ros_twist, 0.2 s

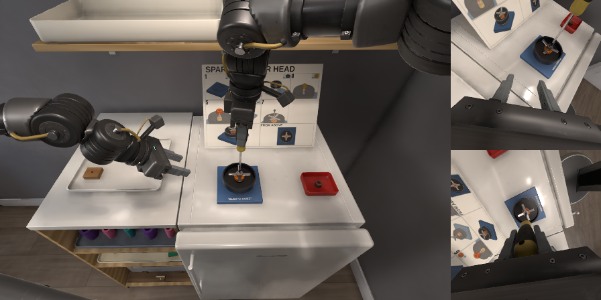R 522 56 225, 1 0 -100, -100 -2 -1, 33. L 473 216 127, 43 -51 -74, -76 -65 0, 50. Base. Head 12 46. Camera 128 17 587, 67 14 -72, 21 -98 0

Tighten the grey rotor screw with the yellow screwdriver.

right_twist: {linear: {x: -0.001, y: -0.001, z: 0.005}, angular: {x: 0.00, y: 0.03, z: 0.65}}
right_gripper: {position: 0.000}
left_twist: {linear: {x: 0.000, y: 0.000, z: 0.000}, angular: {x: 0.00, y: 0.00, z: 0.00}}
left_gripper: {position: 0.050}
cmd_vel: {linear: {x: 0.000, y: 0.000}, angular: {z: 0.00}}
head: {pan: 0.00, tilt: 0.00}
